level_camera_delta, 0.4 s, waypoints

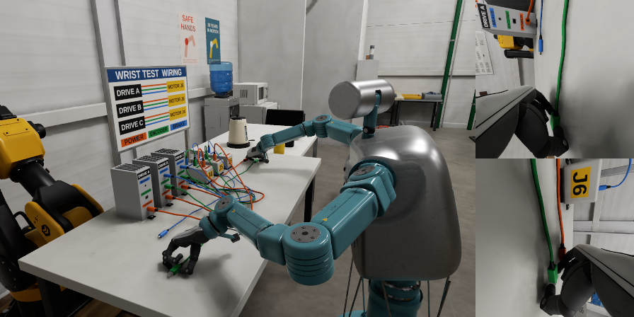R 101 527 1636, 28 71 65, -92 0 40, 15, tips 17 26 107, 17 68 108, 6 44 74. L -179 529 676, -34 70 -62, 88 0 -48, 14, tips 16 -27 107, 17 -68 108, 6 -43 74. Base. Camera 530, 0 30 95, 100 2 0

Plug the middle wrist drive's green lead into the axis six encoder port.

R494503485500500500501t500500500i500501500m500500499 L500501500500500500499t501500501i500501499m500500500 B500500500
